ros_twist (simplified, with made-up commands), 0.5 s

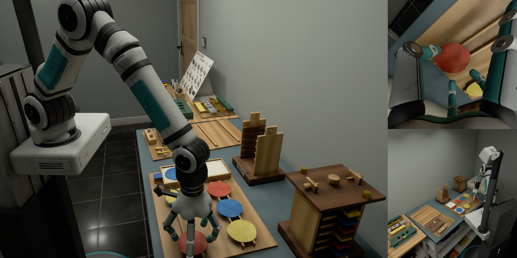R 515 -235 62, 0 0 -100, 96 29 0, 79, tips 0 -47 146, 111 -36 131, 28 38 147, -28 38 146, -111 -36 131. Base. Camera 543 -783 647, -4 90 -44, 100 4 -1

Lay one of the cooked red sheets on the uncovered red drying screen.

twist: {linear: {x: 0.000, y: 0.001, z: -0.020}, angular: {x: 0.00, y: 0.00, z: -0.01}}
gripper: {position: 0.086}
thumb: {thumb_x: 0.000, thumb_y: -0.009, thumb_z: 0.000}
index: {index_x: 0.000, index_y: 0.000, index_z: 0.000}
middle: {middle_x: 0.005, middle_y: 0.007, middle_z: 0.000}
ring: {ring_x: -0.005, ring_y: 0.008, ring_z: 0.000}
little: {little_x: 0.000, little_y: 0.000, little_z: 0.000}
cmd_vel: {linear: {x: 0.000, y: 0.000}, angular: {z: 0.000}}
